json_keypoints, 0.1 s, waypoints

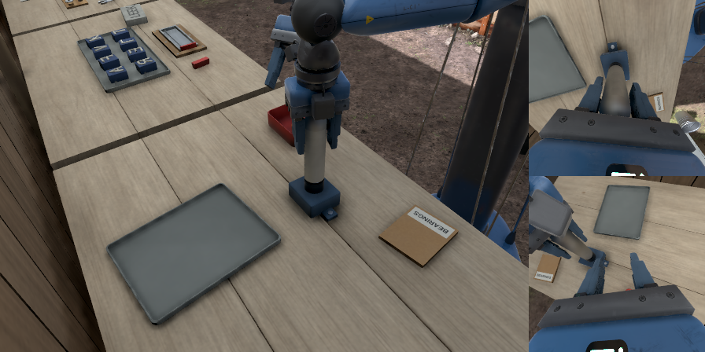R 476 -285 191, 70 12 -71, 17 -99 0, 47. L 538 -166 144, -1 0 -100, -78 63 0, 48. Base. Camera 1015 163 591, -53 -52 -67, -65 76 -7
{"right": {"points": [392.1, -299.4, 276.0, 469.8, -252.1, 191.0, 481.2, -317.8, 191.1]}, "left": {"points": [538.9, -165.7, 264.3, 511.6, -144.5, 144.4, 564.7, -187.6, 144.2]}, "base": [0.0, 0.0, 0.000]}

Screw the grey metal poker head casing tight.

{"right": {"points": [392.2, -299.8, 276.5, 469.6, -252.4, 191.3, 481.1, -318.0, 191.2]}, "left": {"points": [538.8, -165.5, 265.0, 504.9, -158.9, 145.1, 571.8, -173.2, 144.9]}, "base": [-0.4, 0.0, 0.000]}
